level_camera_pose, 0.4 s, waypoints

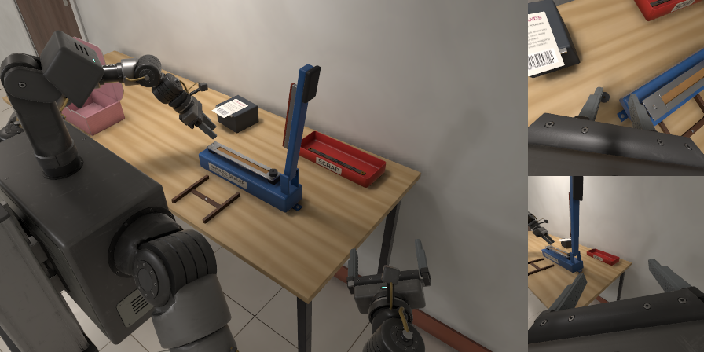R 191 654 548, 17 7 98, 94 -32 -14, 110. L -225 810 1235, 56 83 7, 12 0 -99, 46. Base. Camera 1683, -4 64 77, 100 6 0
R548663387517507598594468486110 L444703559556583507512500401046 B500500500

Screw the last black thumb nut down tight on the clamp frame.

L440711563555583509516500401046
